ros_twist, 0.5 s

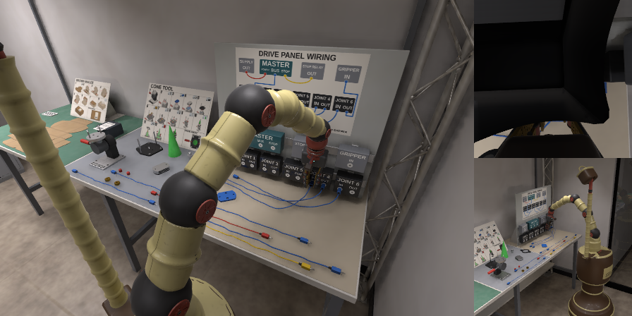R 751 7 82, 19 5 -98, 25 -97 0, 24. Base. Camera -60 -323 736, 62 58 -54, 67 -74 -3

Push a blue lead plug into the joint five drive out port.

twist: {linear: {x: -0.076, y: 0.011, z: 0.052}, angular: {x: 0.01, y: -0.01, z: 0.02}}
gripper: {position: 0.024}
cmd_vel: {linear: {x: 0.000, y: 0.000}, angular: {z: 0.000}}
